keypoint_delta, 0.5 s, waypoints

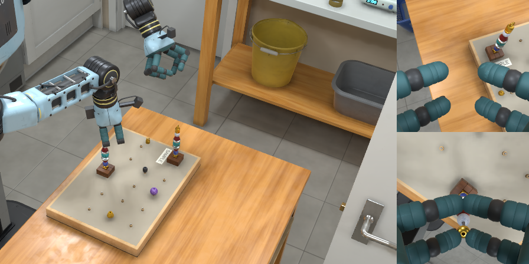R -139 1058 1125, 10 99 2, 25 0 -97, 0, tips 19 -6 108, 19 7 108, -19 10 109, -19 -9 109. L 15 982 1314, 50 71 -50, -71 0 -71, 22, tips 19 19 109, 19 -19 109, -19 -19 109, -19 19 109. Base. Camera 2086, 6 67 74, 100 -8 0

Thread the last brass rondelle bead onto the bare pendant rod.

R500507500t500501499i500499499m500498499r500502499 L500500500497500497503500503t500500500i500500500m500500500r500500500 B500500500
